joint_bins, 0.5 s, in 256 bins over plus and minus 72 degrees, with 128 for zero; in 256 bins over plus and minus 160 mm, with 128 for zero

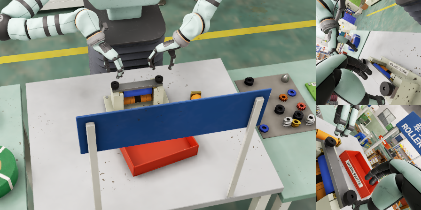R joints 54 63 -47 140 62 -82 76, 430 -113 167, 24 8 -97, 81 53 24, 45, tips 12 11 104, 18 69 105, 3 68 105. L joints 134 50 -139 116 24 21 45, 429 59 167, 23 -11 -97, 21 98 -6, 46, tips 12 -10 104, 18 -69 105, 4 -68 105. Torso joints 245. Base. Camera 1574 -274 1263, -65 19 -74, 22 97 5

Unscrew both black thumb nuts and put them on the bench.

136 122 119 110 150 124 120 143 128 128 128 128 128 128 128 128 128 121 108 124 105 110 154 148 146 128 128 128 128 128 128 128 128 128 126 128 128 128
